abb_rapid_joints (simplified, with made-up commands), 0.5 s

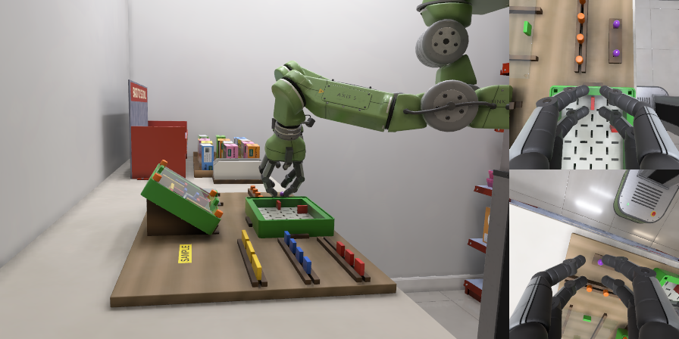R joints 20 -23 94 42 119 149 -11, 460 -336 114, 0 0 -100, -34 94 0, 23, tips 18 -20 147, 18 19 146, -18 19 147, -18 -19 147. L joints -27 7 72 23 57 -108 64, 525 -137 83, 0 -42 -91, -100 0 0, 15, tips 18 15 147, 18 -15 147, -18 -15 147, -18 15 147. Torso joints 748. Base. Camera 749 858 277, -16 -98 -15, -99 16 2
T_ROB_R: MoveAbsJ [19.9,-22.6,94.0,41.9,118.9,149.0,-10.7], v10, fine, tool0;
T_ROB_R: g_MoveTo 22.9;
T_ROB_R: Set_thumb [18.4,-19.6,146.6];
T_ROB_R: Set_index [18.4,19.3,146.2];
T_ROB_R: Set_middle [-18.4,18.9,146.7];
T_ROB_R: Set_ring [-18.4,-18.9,146.7];
T_ROB_L: MoveAbsJ [-27.2,6.6,71.5,23.3,56.8,-108.5,63.8], v10, fine, tool0;
T_ROB_L: g_MoveTo 14.5;
T_ROB_L: Set_thumb [18.4,15.2,146.7];
T_ROB_L: Set_index [18.4,-15.4,146.7];
T_ROB_L: Set_middle [-18.4,-15.3,147.1];
T_ROB_L: Set_ring [-18.4,15.2,146.8];
Set_torso [747.7];
Set_base [0.0,0.0,0.0];

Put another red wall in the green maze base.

T_ROB_R: MoveAbsJ [19.9,-22.5,94.2,41.7,118.8,149.2,-10.9], v10, fine, tool0;
T_ROB_R: g_MoveTo 23.4;
T_ROB_R: Set_thumb [18.4,-19.8,146.6];
T_ROB_R: Set_index [18.4,19.6,146.3];
T_ROB_R: Set_middle [-18.4,19.8,146.1];
T_ROB_R: Set_ring [-18.4,-19.8,146.1];
T_ROB_L: MoveAbsJ [-15.2,-11.0,85.1,29.3,63.8,-117.9,58.8], v300, fine, tool0;
T_ROB_L: g_MoveTo 14.8;
T_ROB_L: Set_thumb [18.4,14.4,147.0];
T_ROB_L: Set_index [18.4,-15.1,146.7];
T_ROB_L: Set_middle [-18.4,-14.6,147.0];
T_ROB_L: Set_ring [-18.4,14.5,146.8];
Set_torso [746.7];
Set_base [0.0,-0.1,0.0];
